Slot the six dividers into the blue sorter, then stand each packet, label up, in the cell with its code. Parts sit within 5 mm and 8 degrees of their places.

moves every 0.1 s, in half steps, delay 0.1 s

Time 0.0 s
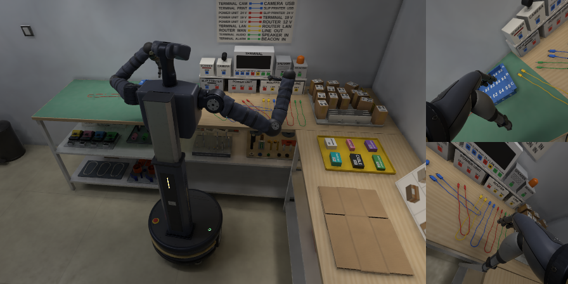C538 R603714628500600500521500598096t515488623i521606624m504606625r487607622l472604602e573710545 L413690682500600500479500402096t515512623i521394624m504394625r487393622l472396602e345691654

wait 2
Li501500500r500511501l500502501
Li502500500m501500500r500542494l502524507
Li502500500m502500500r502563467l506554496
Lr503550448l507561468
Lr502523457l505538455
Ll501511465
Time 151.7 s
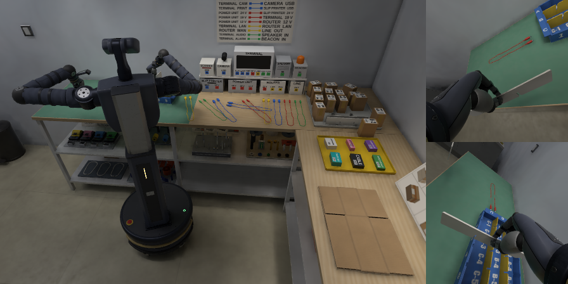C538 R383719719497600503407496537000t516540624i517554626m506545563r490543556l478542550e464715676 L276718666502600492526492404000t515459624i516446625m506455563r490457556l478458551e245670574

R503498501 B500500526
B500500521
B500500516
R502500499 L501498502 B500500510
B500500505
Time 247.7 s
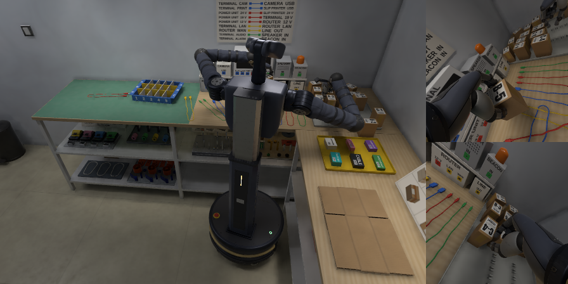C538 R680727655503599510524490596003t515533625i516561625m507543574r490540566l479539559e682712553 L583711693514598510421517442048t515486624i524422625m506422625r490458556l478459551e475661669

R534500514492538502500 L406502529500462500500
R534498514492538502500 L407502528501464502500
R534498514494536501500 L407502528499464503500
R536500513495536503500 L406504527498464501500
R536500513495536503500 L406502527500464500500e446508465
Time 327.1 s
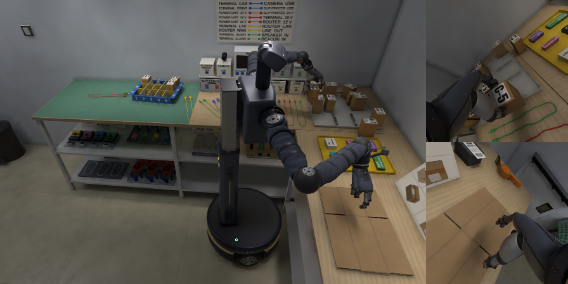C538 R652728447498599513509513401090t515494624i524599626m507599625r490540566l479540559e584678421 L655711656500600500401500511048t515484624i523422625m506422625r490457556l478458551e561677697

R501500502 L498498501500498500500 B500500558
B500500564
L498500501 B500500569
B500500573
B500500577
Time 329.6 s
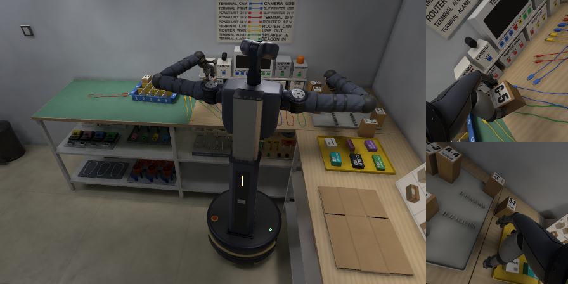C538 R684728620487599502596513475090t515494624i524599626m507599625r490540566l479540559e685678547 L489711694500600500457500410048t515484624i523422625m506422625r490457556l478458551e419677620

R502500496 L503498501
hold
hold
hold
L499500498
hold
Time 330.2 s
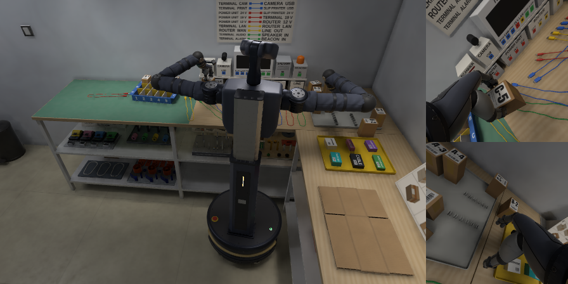C538 R684728620487599502596513476090t515494624i524599626m507599625r490540566l479540559e685678547 L488711693500600500458500409048t515484624i523422625m506422625r490457556l478458551e418677619

hold
R503500501
R512500509501498497500 L492498502500494500500
R526500519502498496500 L481500507500488500500
R545498536505496492500 L465500512500478500500
R563498550505494490500 L452500517500470500500
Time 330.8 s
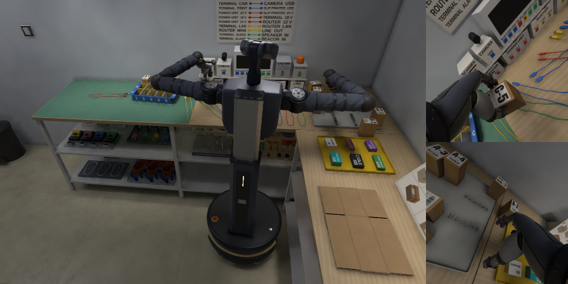C538 R688728623489599503597512477090t515494624i524599626m507599625r490540566l479540559e686678549 L486711694500600500463500407048t515484624i523422625m506422625r490457556l478458551e418677618

R576498559507494489500 L445500522500464500500
R581498563508494486500 L444500523500462500500
R581498563508492486500 L441500522501462502500
R581500563508492486500 L441500522501462502500
R581498563511494487500 L441502522500462500500
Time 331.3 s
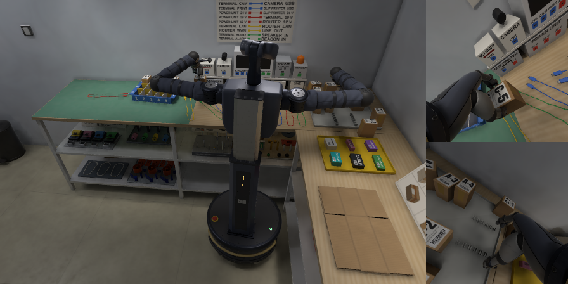C538 R709727640499600508599503484090t515494624i524599626m507599625r490540566l479540559e686676560 L471712700500600500496500400048t515484624i523422625m506422625r490457556l478458551e417678615

R582498562511494487500e498488546 L443502521500462500500
R583498564510492485500 L441500522500460500500
R583496564510492485500 L441500522501460502500
R581498563511494487500 L443500521501462502500
R581500563511494487500 L443502521500462500500
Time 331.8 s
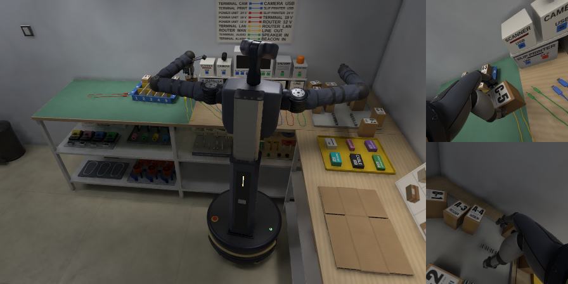C538 R731727657509598516599492490090t515494624i524599626m507599625r490540566l479540559e685674574 L455712706500600500531500405048t515484624i523422625m506422625r490457556l478458551e417678616

R579500560511494487500 L443502521500462500500
R572498557509494488500 L441500522499462503500
R557498543508494490500 L441500522499462503500
R537500529505496492500 L444500523500462500500
R519498512 L443500521500462500500
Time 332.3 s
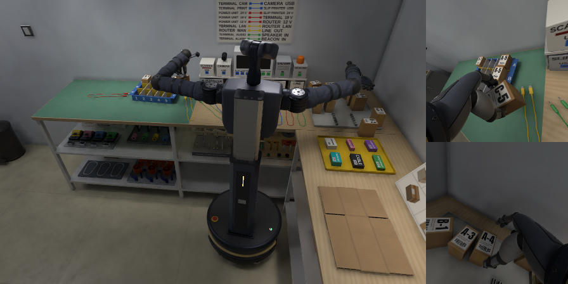C538 R749726671517596524599484494090t515494624i524599626m507599625r490540566l479540559e681676588 L439713712500600500562500422048t515484624i523422625m506422625r490457556l478458551e419678621

R507498503 L441500519500462500500
R502498499502500499500e498500501 L441500522501462502500e513490525
R500500500e499494498 L441500522501462502500
L441500522501462502500
L443502521500462500500
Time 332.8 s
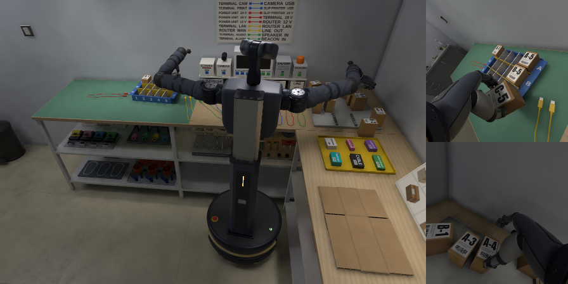C538 R750726672518595525598482495090t515494624i524599626m507599625r490540566l479540559e681676589 L423713718500600500586500448048t515484624i523422625m506422625r490457556l478458551e423676628

L445502522500464500500
L450502519501466502500
L462502514501474502500
L475500508501482502500
L488498503
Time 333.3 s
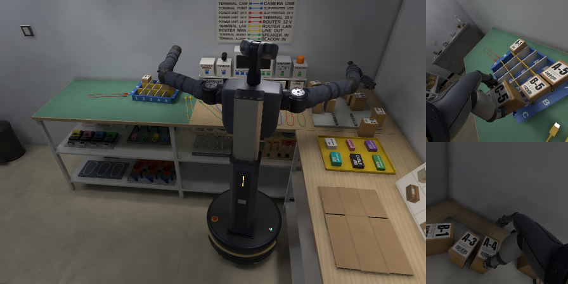C538 R750726672518595525598483495090t515494624i524599626m507599625r490540566l479540559e681676589 L411714722500600500597500475048t515484624i523422625m506422625r490457556l478458551e428676636

hold
hold
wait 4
R500500500 L502498499
hold
hold
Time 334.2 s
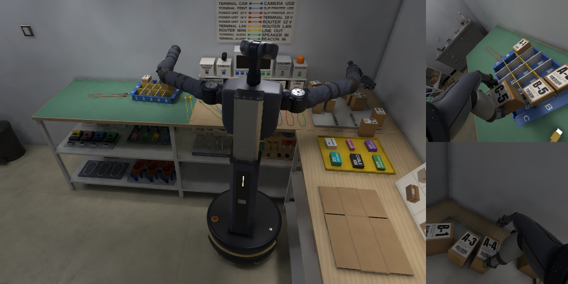C538 R750726672518595525598483495090t515494624i524599626m507599625r490540566l479540559e681676589 L410714723500600501597500477048t515484624i523422625m506422625r490457556l478458551e428676636

R500500500
hold
Re500492500 Lt502475495m501512498e500490500
L501504497
R500500500 L501512497
L501530497
L501542497
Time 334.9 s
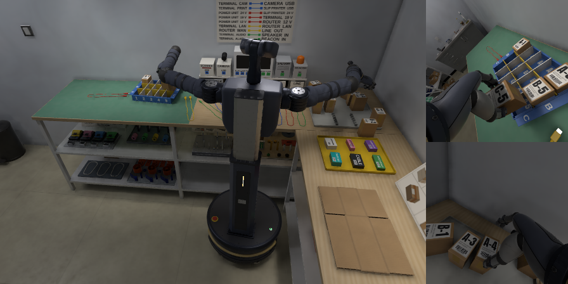C538 R750726672518595524598483495090t515494624i524599626m507599625r490540566l479540559e681675590 L410716722500600501597500477048t515484624i524422625m507422625r490457556l478458551e428675635

L501552497
L499552498499500498500
L500544500
L501532502
L499522503
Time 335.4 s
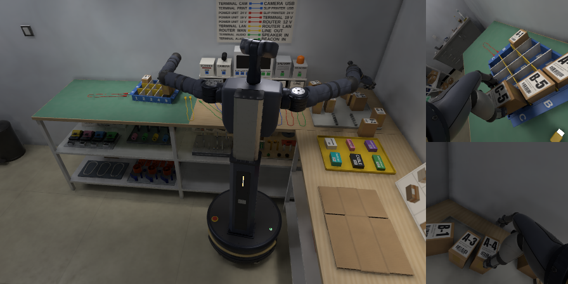C538 R750726672518595525598483495090t515494624i524599626m507599625r490540566l479540559e681675590 L410729722501600500597499477048t515484624i524422625m507422625r490457556l478458551e428679635

L497518502
L497516502t503475495m499512497
L498514501
L500512500
L500506500
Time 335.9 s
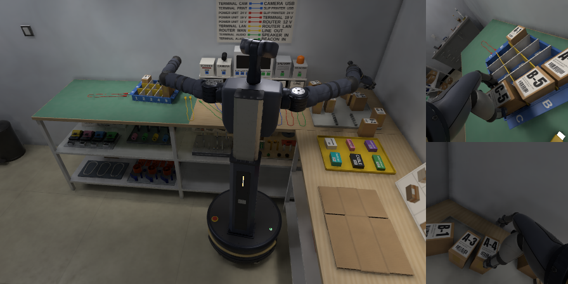C538 R750726672518595525598483495090t515494624i524599626m507599625r490540566l479540559e681675590 L409734723501600500597499477048t516485624i524422625m507422625r490457556l478458551e428680636

L500502500
hold
hold
hold
L502504499
L502514499
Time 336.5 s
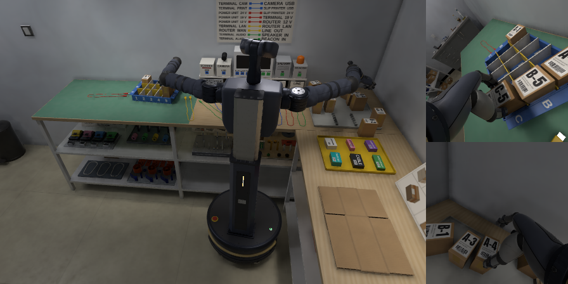C538 R750726672518595525598483495090t515494624i524599626m507599625r490540566l479540559e681675590 L409735723500600500597500477048t516485624i524422625m507422625r490457556l478458551e428680636

L502526499
L501534497
L501532497
L500526500
L500516500
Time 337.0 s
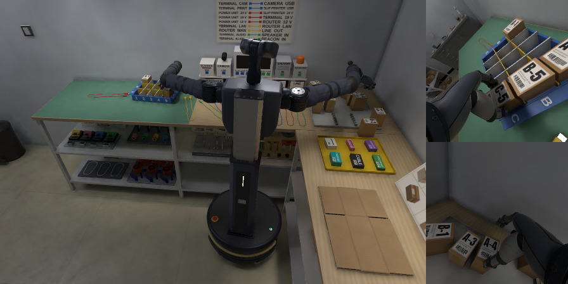C538 R750726672518595525598483495090t515494624i524599626m507599625r490540566l479540559e681675590 L410743723500600500597500477048t516485624i524422625m507422625r490457556l478458551e429683636

L502508499
L502502499
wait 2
L500500500t501487498i499507499m500506499
Lt500499500i500500501m500501500
Lt500501500i500498500m500499500
Lt500502500i500497500m500497500
Lt500503500i500497500m500496500
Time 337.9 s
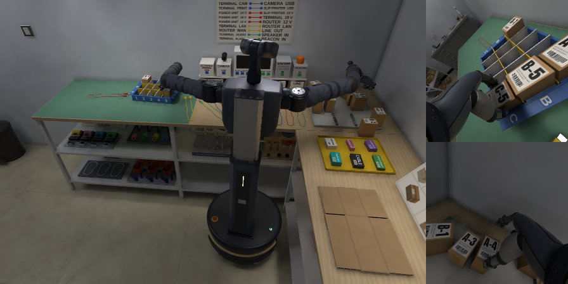C538 R750726672518595525598483495090t515494624i524599626m507599625r490540566l479540559e681675590 L410744723500600500597500477052t516487625i524419625m507420625r490457556l478458551e429683637

Lt500505500i500495500m500495500r500501502l500501502
Lt499504500i500498500m500497500r500500504l500501504
L499500498t499502500i500499500r500501504l500501503
L499496498r500503504l501501505
L500486500r500503504
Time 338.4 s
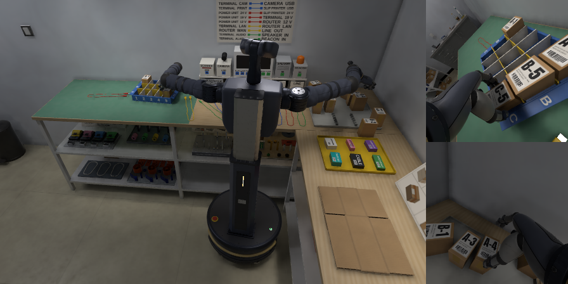C538 R750726672518595525598483495090t515494624i524599626m507599625r490540566l479540559e681675590 L410744723500600500597500477060t515491625i524416626m507416625r490459561l478460555e429683636

L508472498r500501505l501501504e496484498
L522458489l500500502
L543456478t500499500r500500502l500500501
L568462466r500500501
L587472459
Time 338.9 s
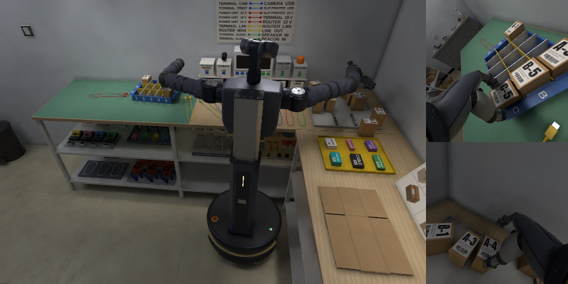C538 R750726672518595525598483495090t515494624i524599626m507599625r490540566l479540559e681675590 L418735718500600500597500477060t515491625i524416626m507415625r490460565l478461559e426680633

L596480453
L599484451
L599488451
L597490452
L594490454e510494517
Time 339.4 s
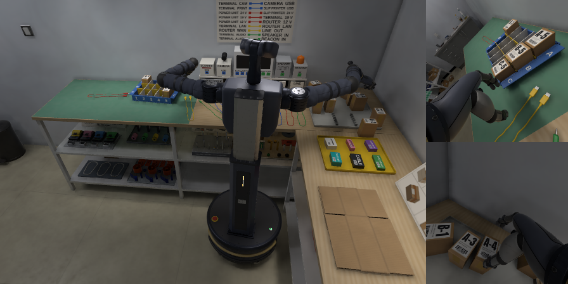C538 R750726672518595525598483495090t515494624i524599626m507599625r490540566l479540559e681675590 L444731706500600501597500477060t515491625i524416626m507415625r490460566l479461559e425679632

L579492461e511492519
L559494474
L535496484
L515498493
hold
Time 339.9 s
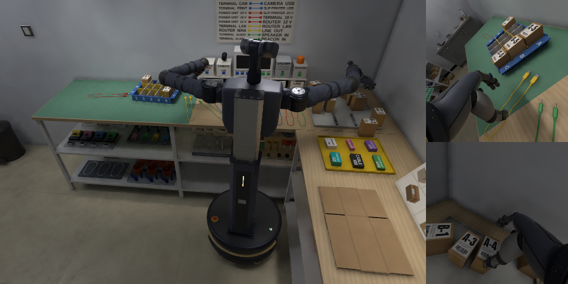C538 R750726672518595525598483495090t515494624i524599626m507599625r490540566l479540559e681675590 L457729700500600500597500477060t515491625i524416626m507415625r490460566l479461559e427678635

hold
hold
R499512498 Lt500502500i500499500m500499500
R497524499
R496538498
R496546498 Li500499500
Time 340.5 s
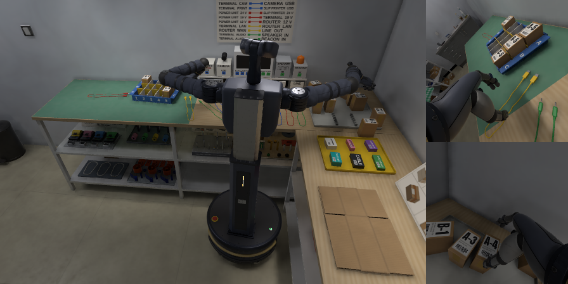C538 R750730672518595525598483495090t515494624i524599626m507599625r490540566l479540559e681677590 L457729700500600500597500477062t515492625i524415626m507415625r490460566l479461559e427678635

R499550498
R500546500
R500538500
R498530501
R498522501
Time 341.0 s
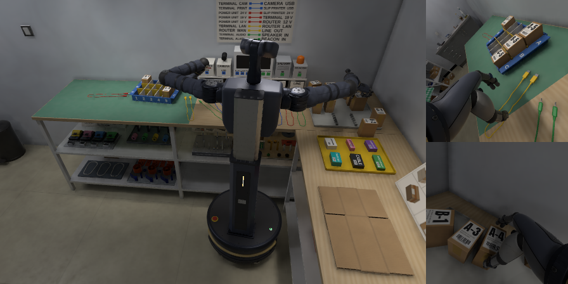C538 R750741672518595524598483495090t515494624i524599626m507599625r490540566l479540559e680682591 L458729700500600500597500477063t515492625i524414626m507415625r490460566l479461559e427678635

R500512500
hold
hold
hold
Rt500505500i500496500m500495500
hold
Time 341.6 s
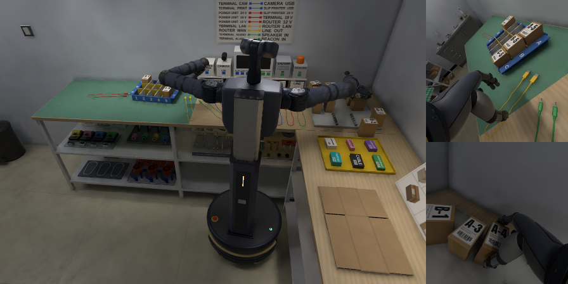C538 R750744672518595525598483495088t515495624i524599626m507599625r490540566l479540559e680682592 L457729700500600500597500477063t515492625i524414626m507415625r490460566l479461559e427678635

Rt500505500i500501500m500495500
Rt500505500m500495500
Rt500505500m500495500
Ri500498500m500498500
Rt500513501i499493501m500494500r500500498l500500499
Rt501523500i499488501m500489499r500500497l500500497
Rt501526499i499489501m500487499
R500500500t501526498i500489501m500485498r500500497l501501498
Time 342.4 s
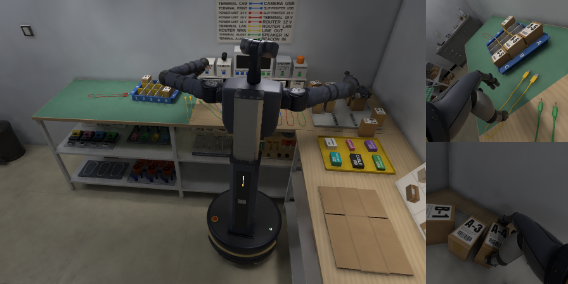C538 R749744672518595525598483495076t515503625i523595626m506593625r490540564l478540557e680682592 L457729700500600500597500477063t515492625i524414626m507415625r490460566l479461559e427678635

Rt501526498r500500497l501501498 L505500497503498501500
Rl501501498 L514498492507494500500
R500494500m499486499r500500497l500500498 L531494481512488497500
R500484500 L546490472518482496500
R500464500r500501497l500500498 L556490466524480497500
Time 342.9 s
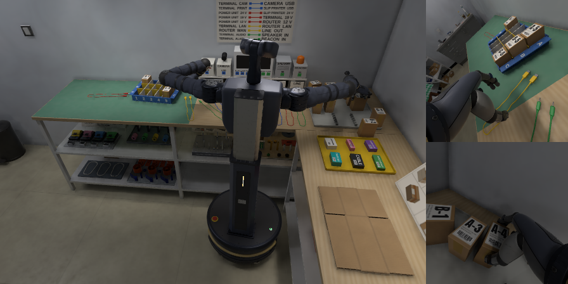C538 R749743672518595524598483495075t515503624i524594626m506592625r490540560l479541554e680682591 L462728697501600507599500483063t515492625i524414626m507414625r490460566l479461559e428679635

R499444498e506470487 L560490464524478497500e515492521
R499422498 L552492466520482497500
R497408499m500486499r500501498l500501499 L537492475515486498500
R486412497 L521496485509492499500
R470424493
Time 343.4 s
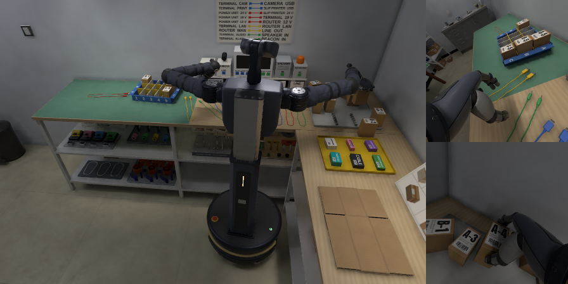C538 R749726672518595525598483494075t515503624i524594626m506592625r490541557l478541552e682674587 L475726690500597525600500499063t515492625i524414626m507414625r490460566l479461559e431676640

R445444487r500502499l500500499 Le503482501
R423462481
R407476477e510484447
R398484475
R393488474
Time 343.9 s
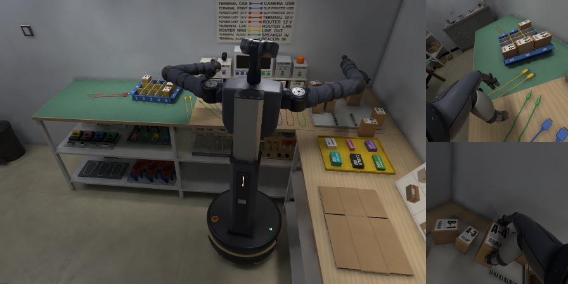C538 R731714667519595525598482494075t515503624i524594626m506592625r490543556l478541551e685670575 L475726690500597526600500500063t515492625i524414626m507414625r490460566l479461559e431674640

R394488476
R394488476 L500500500
R394488476
R394490476e500490493
R394492476
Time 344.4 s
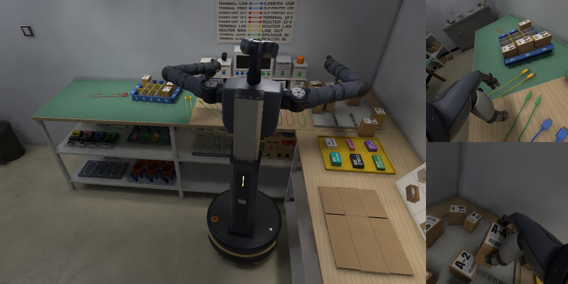C538 R703711661519595525598482494075t515503624i524594626m506592625r490543556l478541551e685669570 L475726690500597526600500500063t515492625i524414626m507414625r490460566l479461559e432674640

R393492474
R393496474 L500500500
R397498476
R400502479
R416502481e494484532
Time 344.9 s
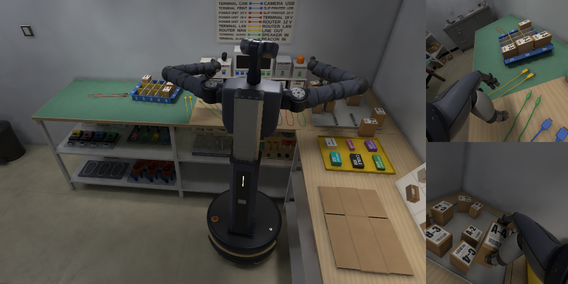C538 R676709654519595525598482494075t515503624i524594626m506592625r490543556l478541551e684668576 L476726690500597526600500500063t515492625i524414626m507414625r490460566l479461559e432674640

R440502485
R464500491
R484500496
hold
R500500500
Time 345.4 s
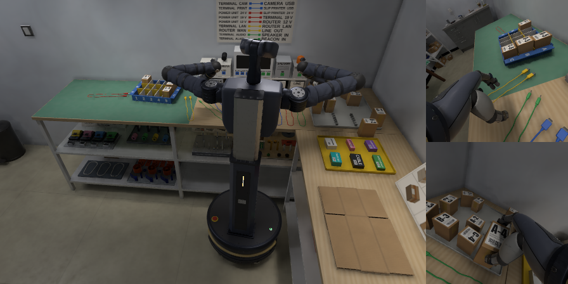C538 R665710651518595525598482494075t515503624i524594626m506592625r490543556l478541551e683666580 L476726690500597526600500500063t515492625i524414626m507414625r490460566l479461559e432674640

hold
B500500499
B500500494
B500500487
B500500479
B500500472
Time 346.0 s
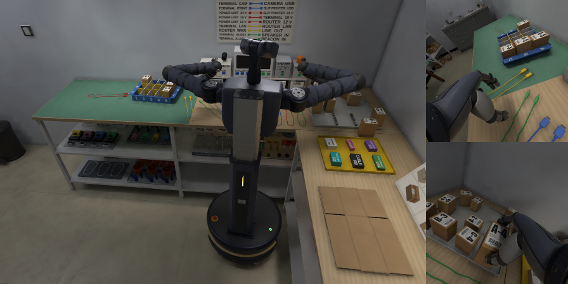C538 R667710648519595524598483492075t515503624i524594626m506592625r490543556l478541551e684666576 L479726692501597526600500497063t515492625i524414626m507414625r490460566l479461559e434674644

B500500465
R501498497 L503500501 B500500459
B500500453
R501498497 B500500447
B500500442
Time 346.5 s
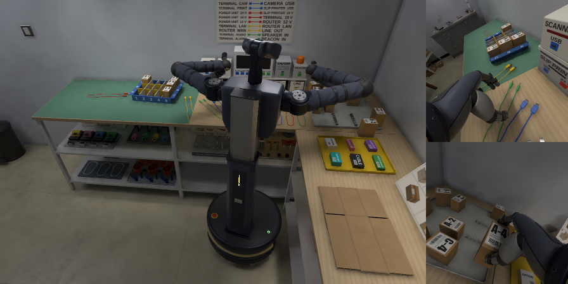C538 R679710629522595521596483478075t515503624i524594626m506592625r490543556l478541551e685666553 L499726700505597525598500483063t515492625i524414626m507414625r490460566l479461559e450674660

B500500437
R501498497 B500500432
B500500427
L502498499 B500500424
B500500421
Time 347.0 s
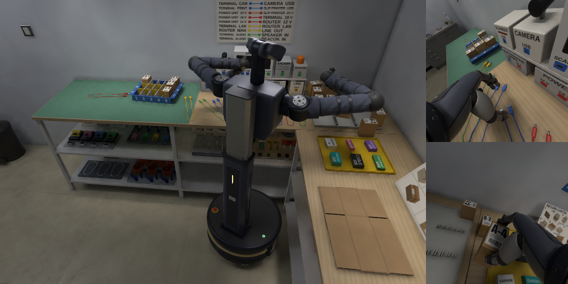C538 R693710594527595515588483455075t515503624i524594626m506592625r490543556l478541551e680666518 L536726707511597523591500459063t515492625i524414626m507414625r490460566l479461559e480674681

B500500418
B500500416
B500500414
B500500413
B500500413
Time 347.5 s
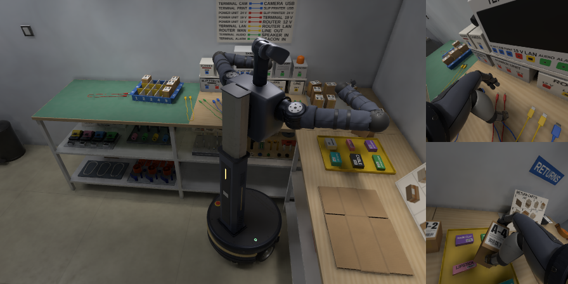C538 R697710547530595506570483431075t515503624i524594626m506592625r490543556l478541551e661666478 L583726702517597519574500433063t515492625i524414626m507414625r490460566l479461559e521674695

B500500414
B500500414
B500500415
Rt500526498 B500500418
B500500421
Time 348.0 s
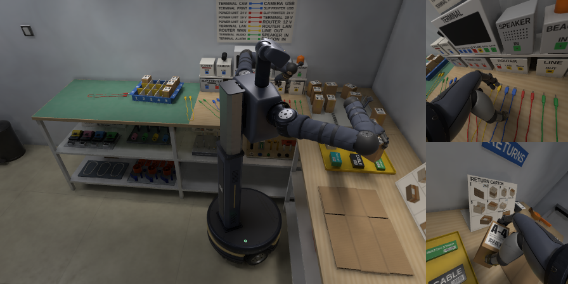C538 R687710500530595497545483412075t515503624i524594626m506592625r490543556l478541551e631666446 L626726683522597513550500413063t515492625i524414626m507414625r490460566l479461559e566674696

B500500424
B500500427
L498500501 B500500431
B500500436
B500500442
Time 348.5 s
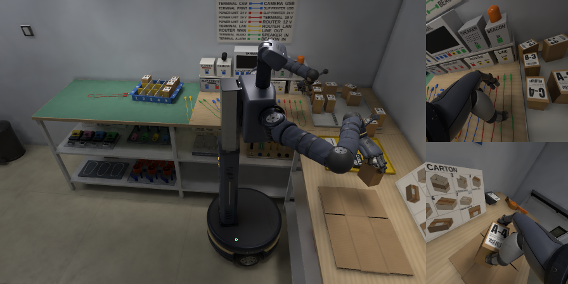C538 R667710464528595489519483403075t514503624i524594626m506593625r490543556l478541551e599666427 L657726657525597506525500403063t515492625i524414626m507414625r490460566l479461559e601674686

B500500447
B500500453
R501498502 B500500459
L499500503 B500500466
B500500472
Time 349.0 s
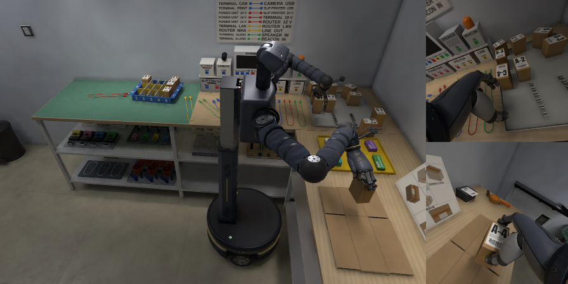C538 R648710444526595484502483402075t514503624i524594626m506593625r490543556l478541551e577666420 L673726635525597502507500400063t515492625i524414626m507414625r490460566l479461559e622674675

R499498503 B500500479
L498500501 B500500486
R502500503 L497500502 B500500493
Rt502526498i499491501
R501498502 L499500503
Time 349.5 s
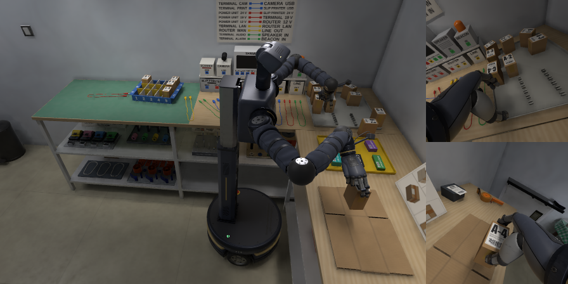C538 R642710438525595482496483402075t514503624i524594626m506593625r490543556l478541551e571666419 L677726628526597500501500400063t515492625i524414626m507414625r490460566l479461559e627674671

hold
hold
L507500515
L514500534
L523500561
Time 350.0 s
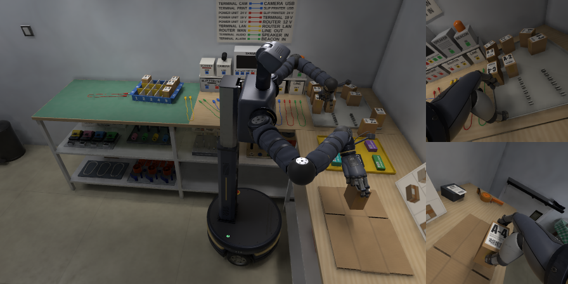C538 R642710438525595482496483402075t515503624i523594626m506593625r490543556l478541551e572666419 L678726630526597500501500400063t515492625i524414626m507414625r490460566l479461559e625675673

L534498582
L539498595
L541498599
L542498601
L544498602
